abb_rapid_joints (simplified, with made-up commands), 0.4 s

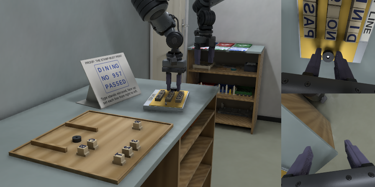R joints 31 70 -70 127 -69 -35 -8, 249 -309 113, 0 0 -100, -59 -81 0, 74. L joints 52 5 -97 83 -74 -36 81, 312 -36 36, 0 0 -100, 99 11 0, 32. Torso joints 580. Base. Camera -101 1183 382, 41 -87 -28, -91 -42 -1
T_ROB_R: MoveAbsJ [31.4,70.2,-70.4,126.8,-68.8,-35.5,-7.9], v10, fine, tool0;
T_ROB_R: g_MoveTo 74.0;
T_ROB_L: MoveAbsJ [51.9,4.9,-96.8,82.7,-74.0,-36.4,81.4], v10, fine, tool0;
T_ROB_L: g_MoveTo 31.8;
Set_torso [579.8];
Set_base [0.0,0.0,0.0];

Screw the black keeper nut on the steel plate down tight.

T_ROB_R: MoveAbsJ [31.3,70.2,-70.4,126.8,-68.6,-35.5,-8.0], v10, fine, tool0;
T_ROB_L: MoveAbsJ [50.1,5.2,-94.3,82.0,-75.0,-37.8,131.0], v30, fine, tool0;
Set_base [0.0,0.2,0.0];
